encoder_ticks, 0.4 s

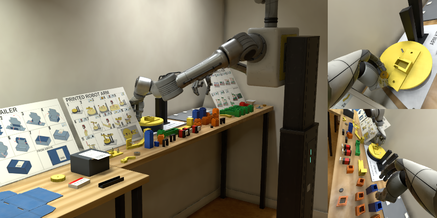R joints 30 51 -37 133 51 -74 20, 527 -156 192, 0 0 -100, 67 75 0, 43, tips 14 21 134, 26 80 135, 7 80 135, -11 43 71. L joints 41 50 -54 96 47 -50 27, 702 244 87, 0 0 -100, -89 46 0, 22, tips 16 -33 134, 26 -72 135, 6 -70 135, -11 -47 60. Torso joints 803. Base. Camera -759 2057 604, 57 -80 -20, -82 -58 0
2386,2625,1624,3567,2626,1201,2281,43,14,21,134,26,80,135,7,80,135,-11,43,71,2519,2622,1432,3138,2586,1481,2350,22,16,-33,134,26,-72,135,6,-70,135,-11,-47,60,803,0,0,2048

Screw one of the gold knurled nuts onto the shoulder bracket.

2387,2625,1624,3566,2627,1201,2281,43,14,21,134,26,80,135,7,81,135,-11,43,71,2480,2472,1494,3129,2241,1116,2907,22,16,-34,134,26,-72,135,6,-70,135,-11,-46,61,802,0,0,2048
